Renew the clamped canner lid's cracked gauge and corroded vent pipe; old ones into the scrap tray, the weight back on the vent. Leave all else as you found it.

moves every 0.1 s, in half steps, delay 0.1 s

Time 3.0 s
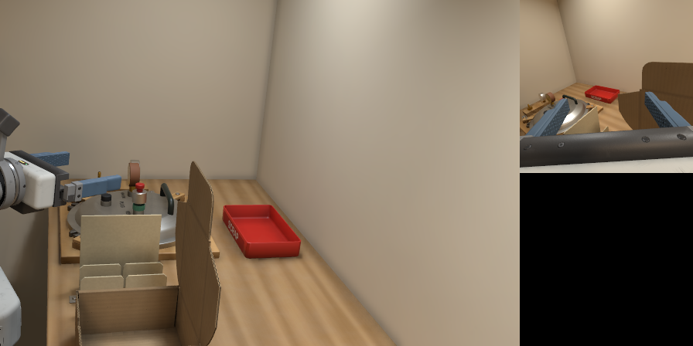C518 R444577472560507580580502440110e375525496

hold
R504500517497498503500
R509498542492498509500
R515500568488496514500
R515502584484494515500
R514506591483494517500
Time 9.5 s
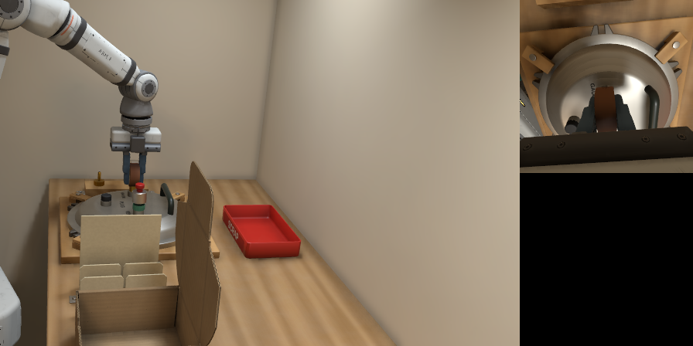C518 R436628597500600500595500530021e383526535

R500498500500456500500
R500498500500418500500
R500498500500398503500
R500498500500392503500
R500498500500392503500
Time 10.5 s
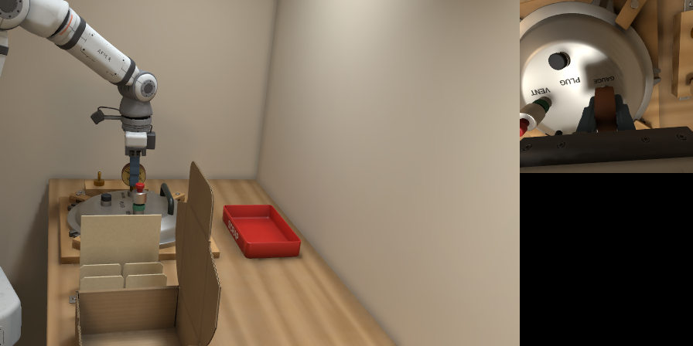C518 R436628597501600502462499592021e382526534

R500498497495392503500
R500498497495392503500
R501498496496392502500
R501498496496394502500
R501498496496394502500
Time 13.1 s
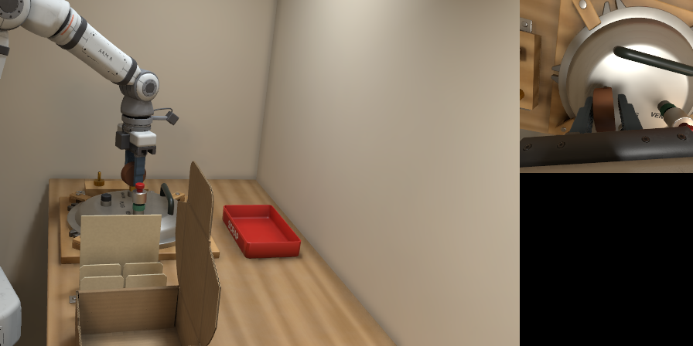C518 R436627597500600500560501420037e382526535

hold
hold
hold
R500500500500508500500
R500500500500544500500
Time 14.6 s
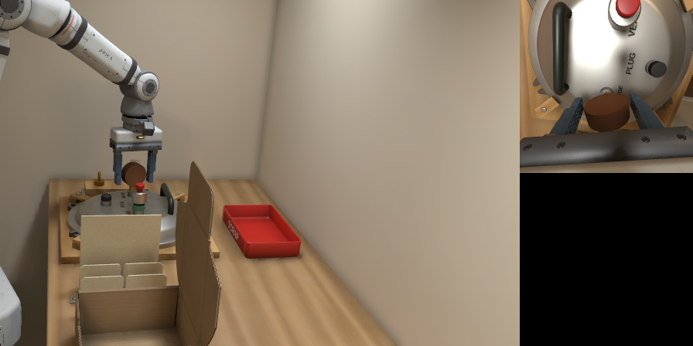C518 R436627597500600500406500466068e382526535

R500500500501608498500
R500500500500608500500
R498500499500608500500
R500500500501608498500
R500500500501608498500
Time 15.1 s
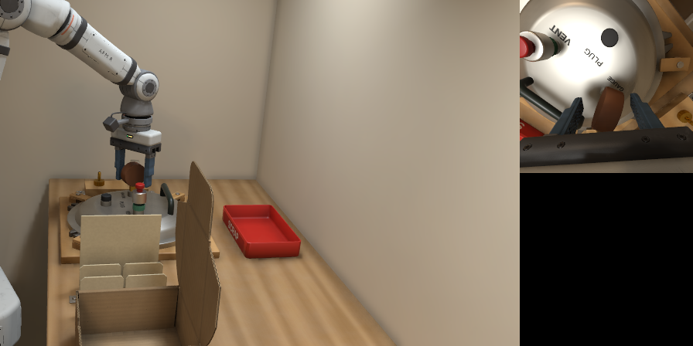C518 R436628597500600500419500559068e382526535

R500498500500610497500
R500498500498610499500
R499500502500608500500
R500500500501608498500
R500500500501608498500
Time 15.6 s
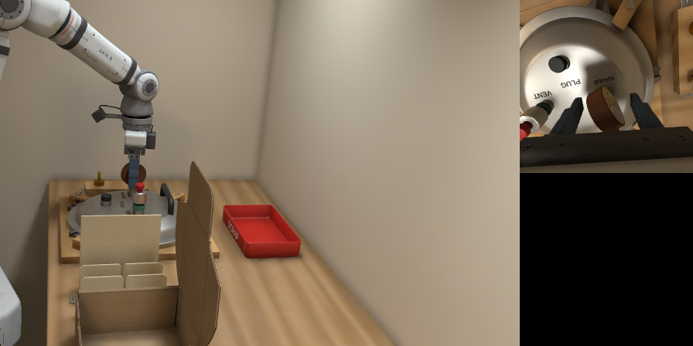C518 R436628597500600500505500600068e382526535

R500500500501608498500
R500500500501608498500
R500500500498602499500
R500498500500564500500
R500500500500524500500
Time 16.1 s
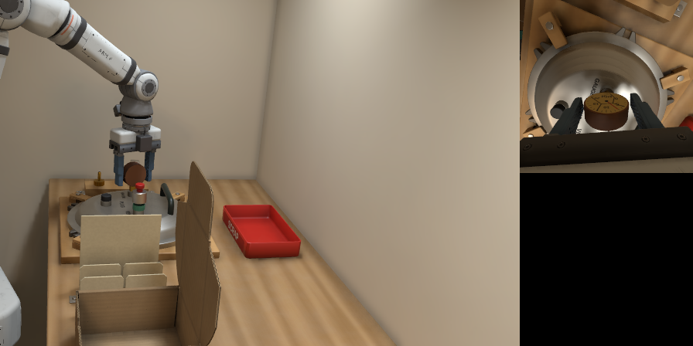C518 R436627597500600500579500562068e383526535

hold
hold
R500500500500500500460
R500498500500500500460
R500498500500500500460
hold
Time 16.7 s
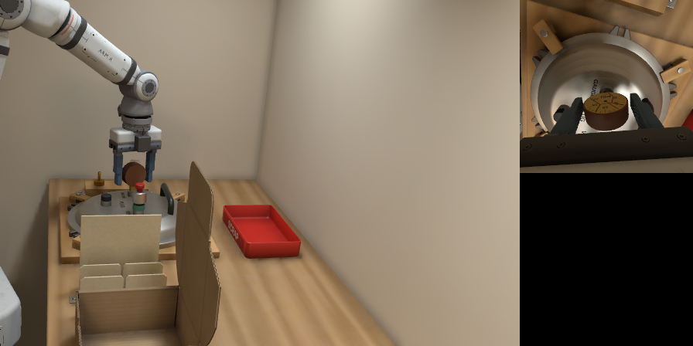C518 R436627597500600500580500560062e382526535

R500500500500500500460
R500500500500500500490
R500500500500492500490
R500500500500456500490
R500500500500416500500
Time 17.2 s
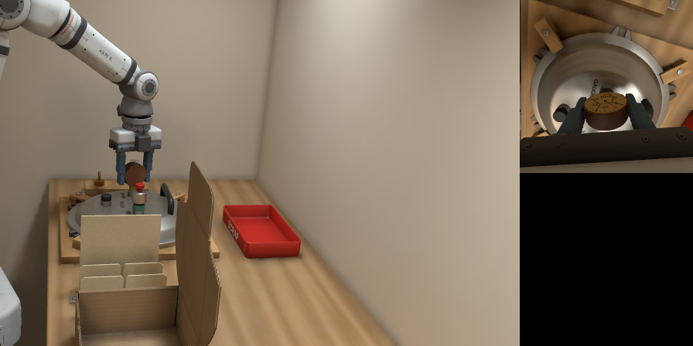C518 R436627597500600500572500570054e382526535

R500500500500396500500
R500500500500392503500
R500500500500392503500
R500500500499392502500
R500500500499392502500
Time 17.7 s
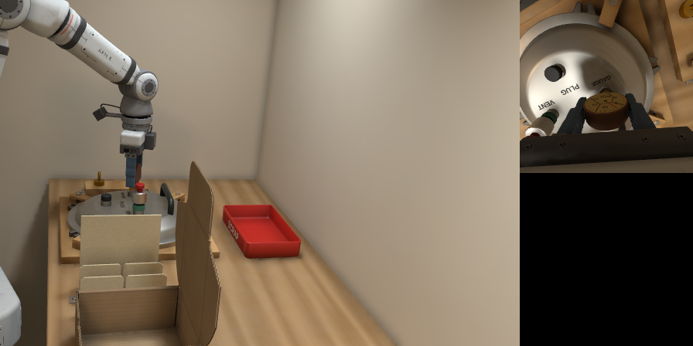C518 R436627597500600501484500599054e382526535

R500500500499392502500
R500500500499392502500
R500500500497392503500
R500500500497392503500
R500500500499392502500
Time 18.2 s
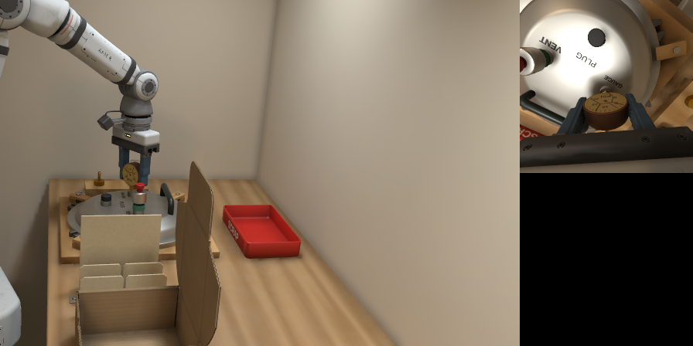C518 R436627597500600500409500542054e382526535

R500500500499392502500
R500500500499390502500
R500500500500390503500
R500500500499392504500
R500500500497392503500
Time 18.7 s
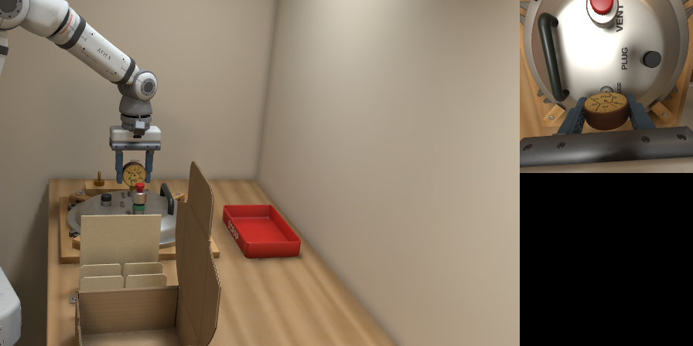C518 R436627597501600501415501448054e382526535

R500500500497392503500
R500500500497392503500
R501500498496392505500
R501500498495392503500
R501500498496392502500
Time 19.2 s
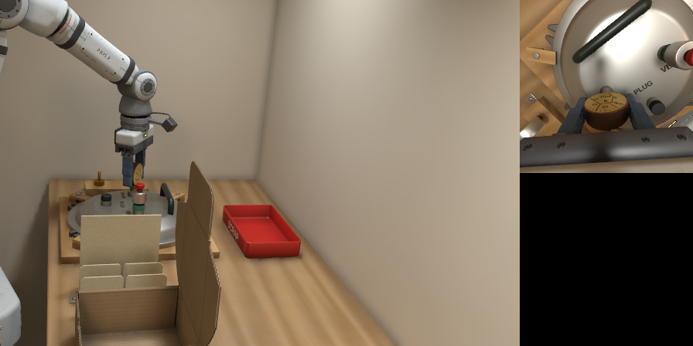C518 R436627597501600502496502400054e382526534

R501500498496392502500
R501500498496398502500
R501500498494434500500
R501500498496474499500
hold
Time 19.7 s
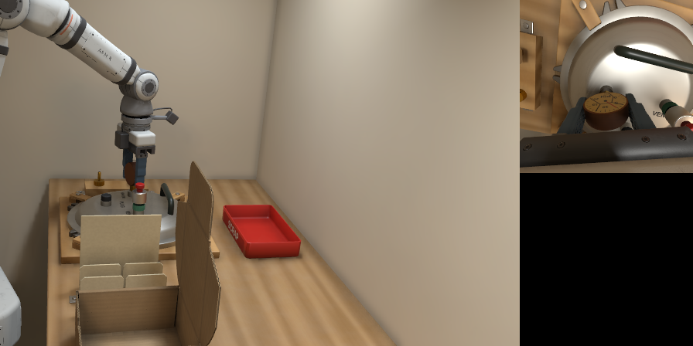C518 R436627597499600501560501420054e382526534

hold
R500500500497500497513
hold
hold
hold
R501500498498508499500
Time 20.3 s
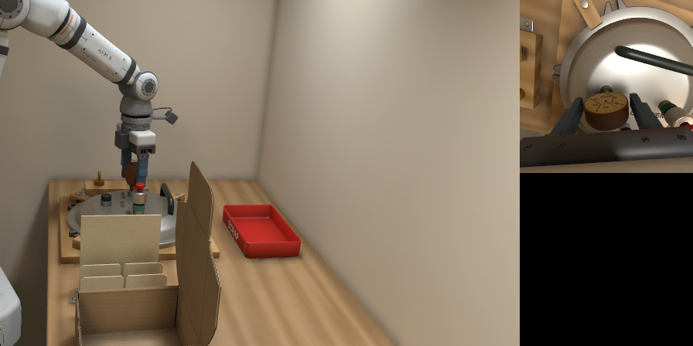C518 R436627597500600500560500420067e382526535

R501500498500544500500
R500500500500584500500
R500500500500604500500
R500500500500608497500
R500498500500608497500
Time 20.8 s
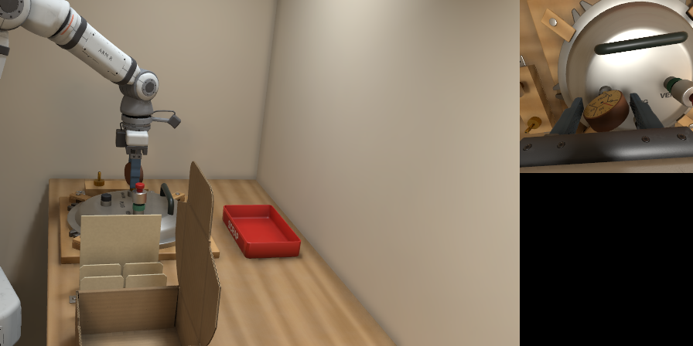C518 R436627597500600500515500401067e382526535

R500498500500608497500
R500500500500608500500
R500500500500608500500
R500500500501608498500
R500500500500608497500
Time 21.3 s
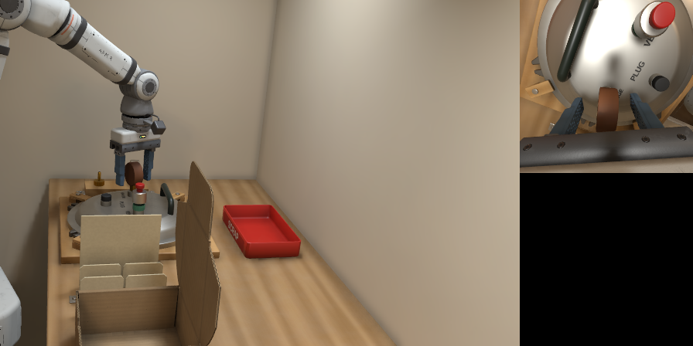C518 R436627597500600500420500440067e382526535

R498500499498610499500
R500500500500610500500
R500500500501608498500
R500498500501608498500
R500498500500608497500
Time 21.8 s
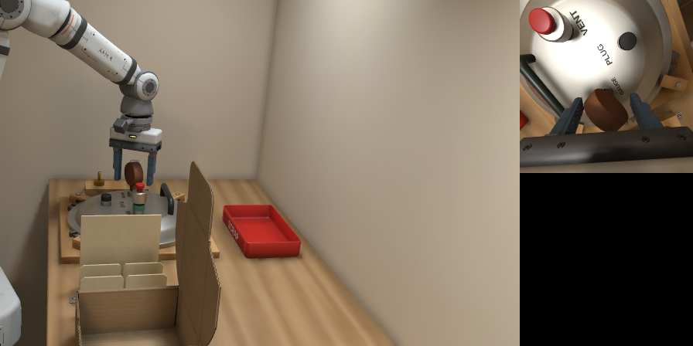C518 R436627597500600500406500534067e382526535

R500500500498608499500
R500500500500608500500
R500500500501608498500
R500500500501608498500
R500500500501608498500
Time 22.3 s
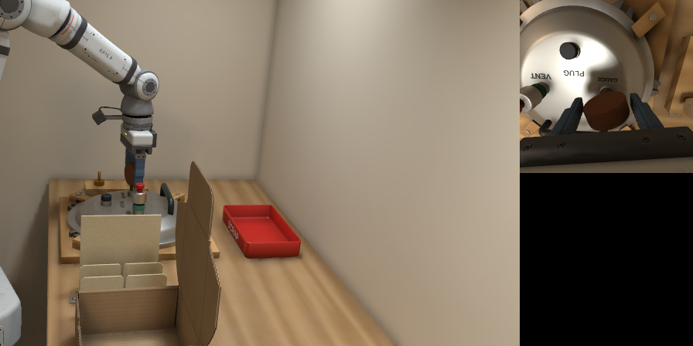C518 R436627597500600500475500597067e382526535

R500500500500608497500
R500498500500608497500
R500500500501608498500
R500500500501602498500
R500500500500566500500
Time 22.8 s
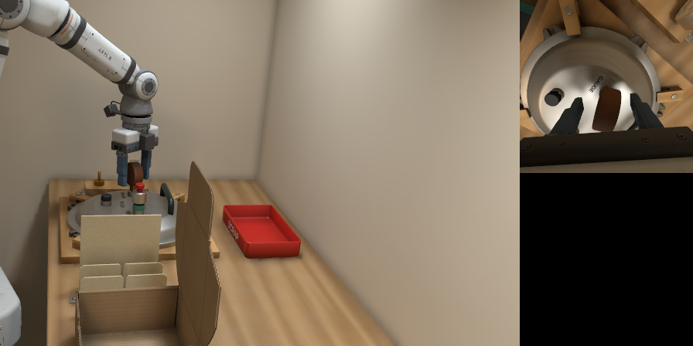C518 R436627597500600500559500581067e382526535

hold
hold
hold
R498500499500500500460
R498500499500500500460
R500498500500500500460
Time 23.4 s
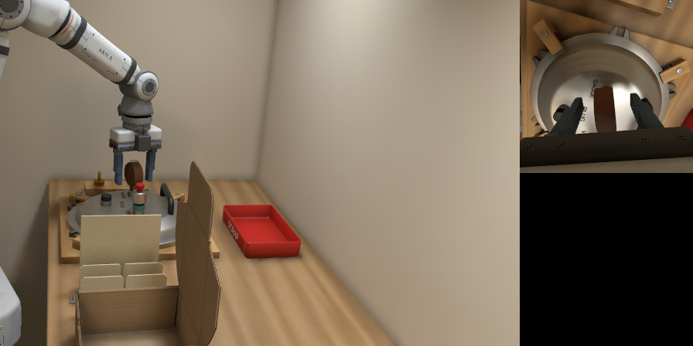C518 R436627597500600500580500560067e382526535

R500498500500500500460
R500500500500500500460
R500500500500500500460
R500500500500500500462
hold
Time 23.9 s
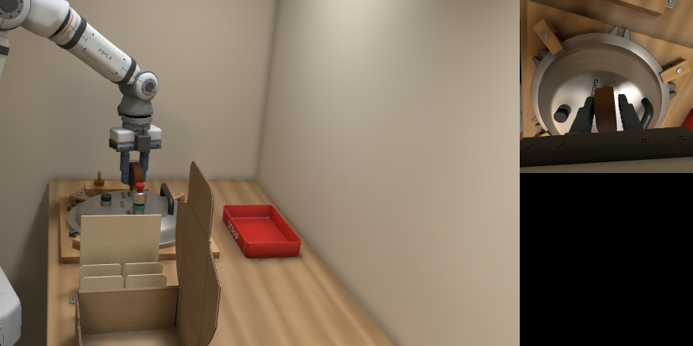C518 R436627597500600500580500560029e382526535

hold
hold
R500500500500492500500
R500500500500456500500
R500500500499416502500
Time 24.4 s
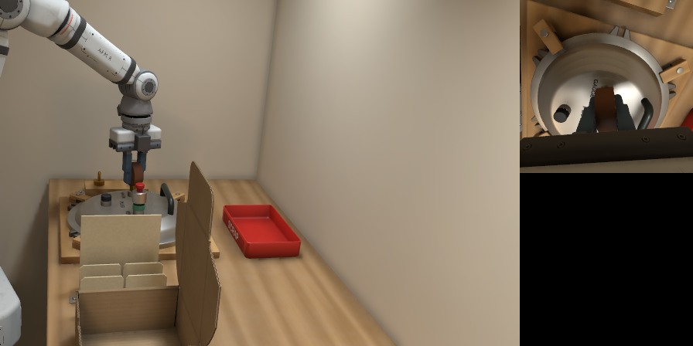C518 R436627597500600500577500564021e382526535

R500500500499396502500
R500500500500392503500
R500500500497392503500
R500500500497392503500
R500500500497392503500
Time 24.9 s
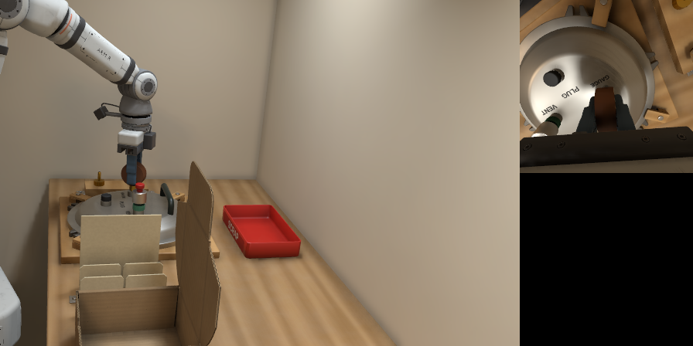C518 R436627597501600501494499600021e382526534

R500500500497392503500
R500500500497392503500
R500500500496392502500
R500500500496392502500
R500500500496392502500
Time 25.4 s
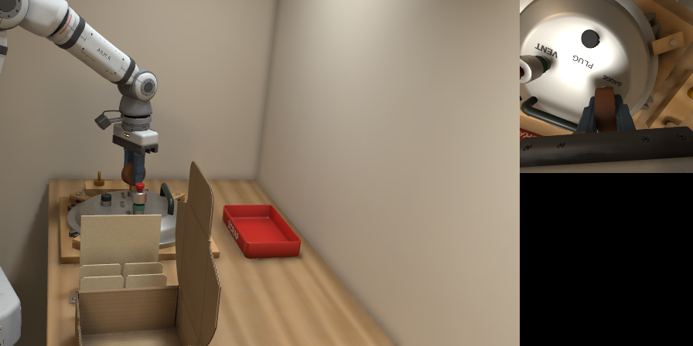C518 R436627597501600502419499559021e382526534

R500500500496390502500
R500500500494390500500
R501500498494392500500
R501500498494392500500
R500500500497392500500
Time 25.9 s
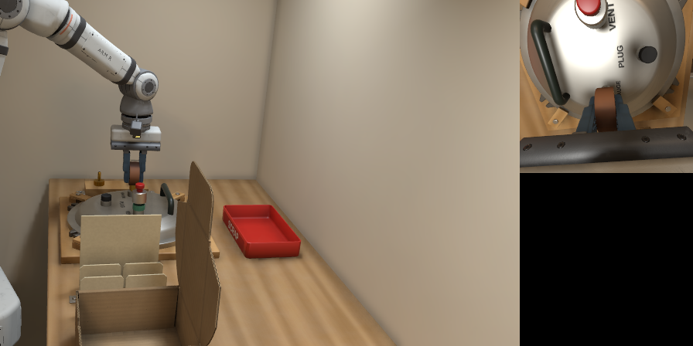C518 R436627597500600502410500456021e382526534

R500500500497392500500
R500500500497392500500
R500500500497392500500
R500500500497390500500
R500500500497390500500
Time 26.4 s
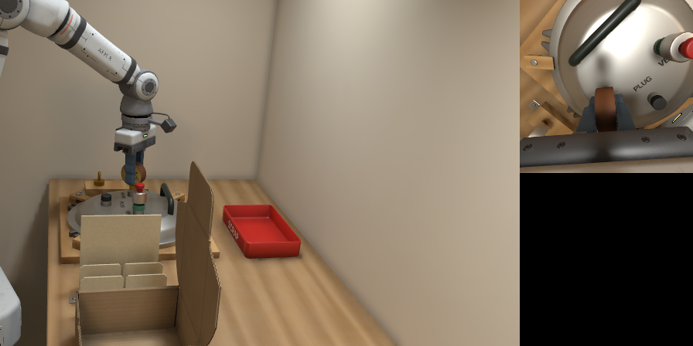C518 R436627597500600501486501401021e382526535

R500500500497392500500
R500500500497400500500
R500500500497436500500
R500500500497474500500
hold
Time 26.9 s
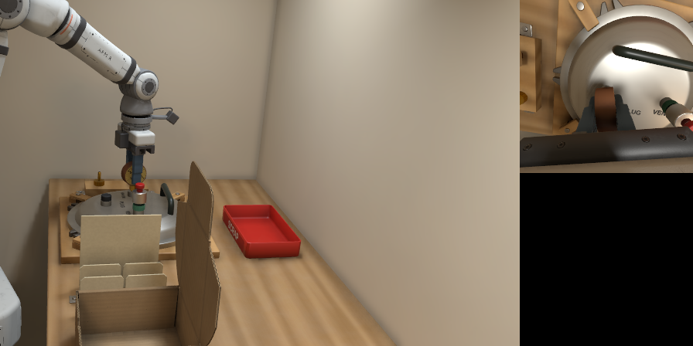C518 R436627597500600501560501420021e382526535

hold
R500500500498500499540
R500500500498500499540
R500500500497500500540
R500500500498502499540
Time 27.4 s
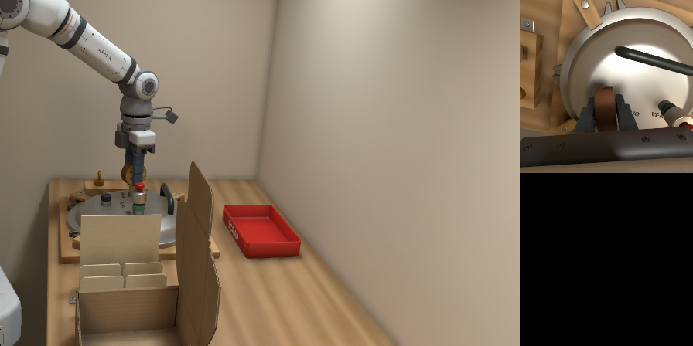C518 R436627597500600500561500420034e382526535

R501500498498502499533
hold
hold
hold
R500498500500506500500
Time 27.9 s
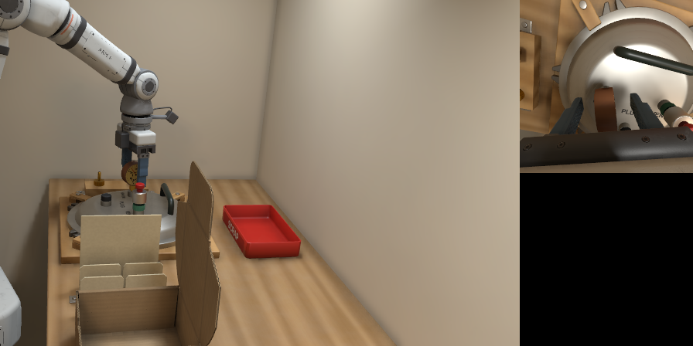C518 R436627597500600500560500420067e382526535

R500498500500542500500
R500500500501582498500
R500500500501604498500
R498500499501608498500
R500500500500610500500
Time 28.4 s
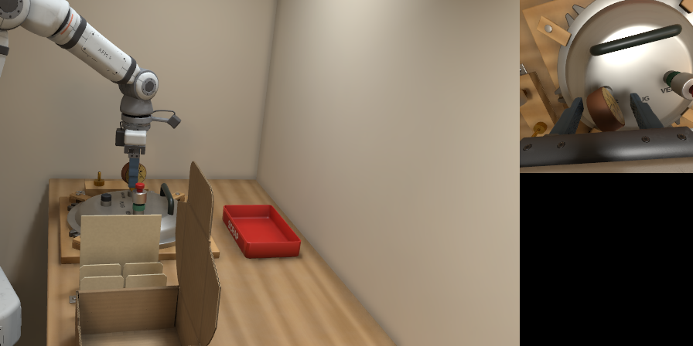C518 R436627597500600500496500400067e382526535

R500500500498608499500
R500500500498608499500
R500500500500608497500
R500500500501608498500
R500498500501608498500
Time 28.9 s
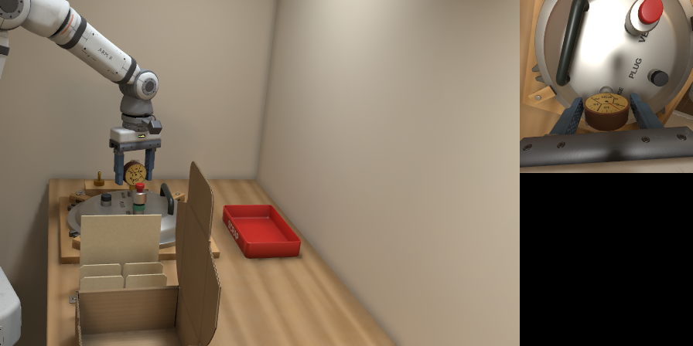C518 R436627597500600500414500448067e382526535

R500498500501608498500
R500500500500608500500
R500500500500608500500
R500500500498610499500
R498500499500610497500
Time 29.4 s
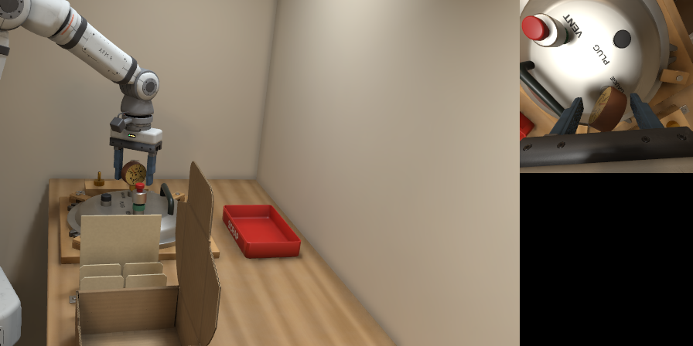C518 R436627597500600500410500543067e382526535

R500500500501608498500
R500500500501608498500
R500498500500608500500
R500500500500608500500
R500500500500608497500
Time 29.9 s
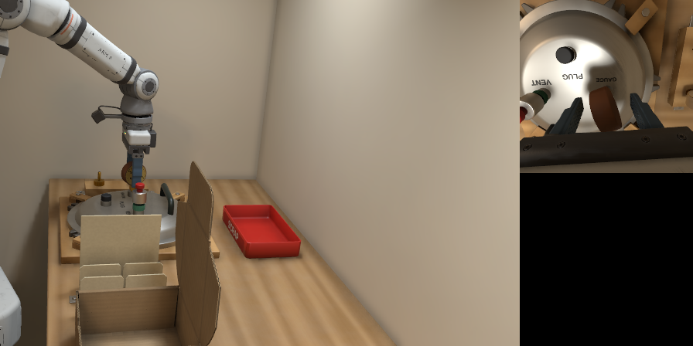C518 R436627597500600500485500599067e382526535

R500500500500608497500
R500498500501608498500
R500500500501608498500
R500500500500602500500
R500500500500564500500
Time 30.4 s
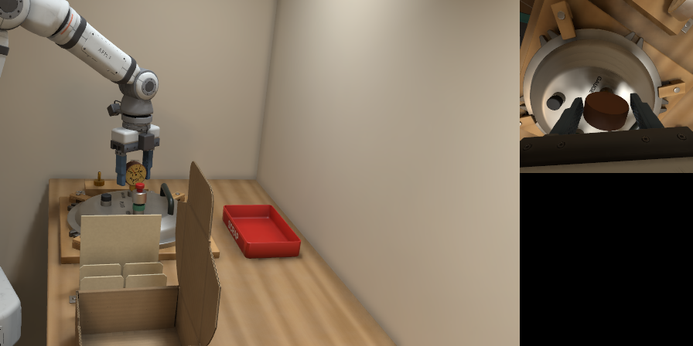C518 R436627597500600500573500569067e382526535

R500500500500524500500
hold
R500500500500500500500
R500498500500500500460
R500498500500500500460
R500500500500500500460
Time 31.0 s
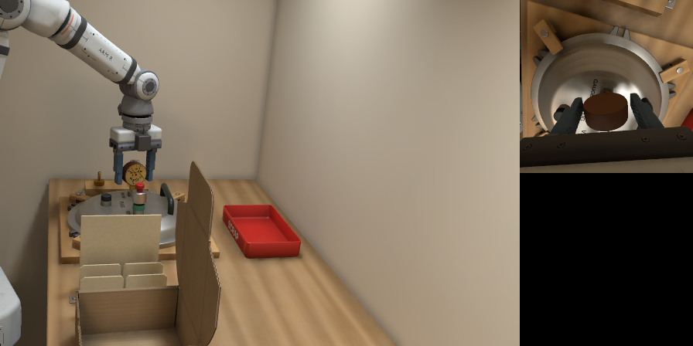C518 R436627597500600500580500560067e382526535

R500500500500500500460
R500500500501500498460
R500500500501500498490
R500500500500492500490
R500500500500458500490
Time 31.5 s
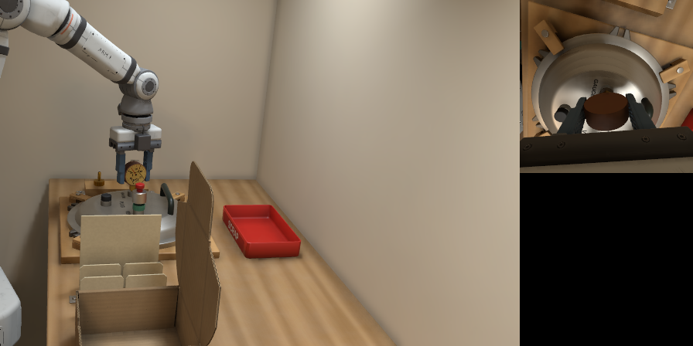C518 R436627597500600500580500560054e382526535

R500500500500420500500
R500500500500398500500
R500500500499394502500
R500500500500394503500
R500500500500396503500
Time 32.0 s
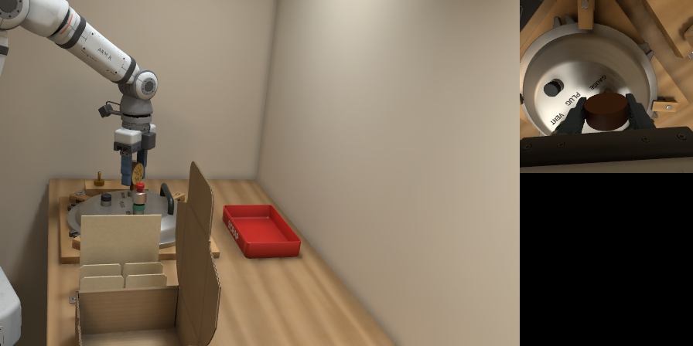C518 R436627597501600500515500599054e382526535

R500500500499396502500
R500500500499394502500
R500500500499394502500
R500500500499394502500
R500500500499394502500
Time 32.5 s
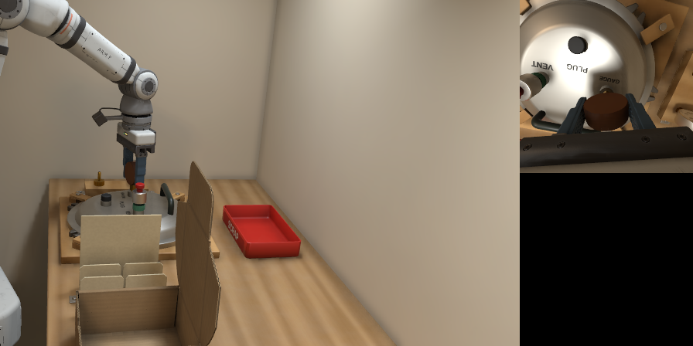C518 R436627597500600501428500570054e382526534

R500500500499394502500
R500500500499394502500
R500500500497394503500
R500500500497396503500
R500500500497396503500
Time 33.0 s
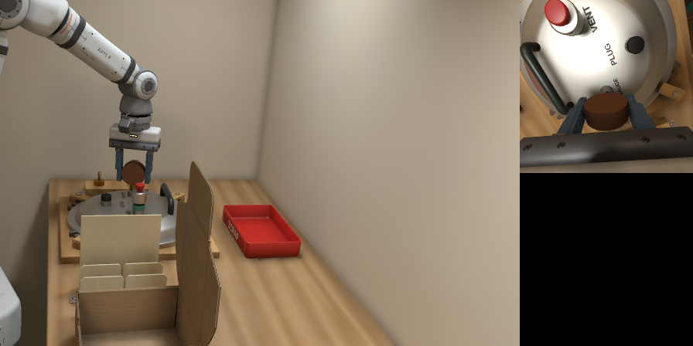C518 R436627597501600500402501481054e382526535

R500500500499394504500
R500500500497394503500
R500500500497394503500
R500500500496394505500
R500500500496394505500
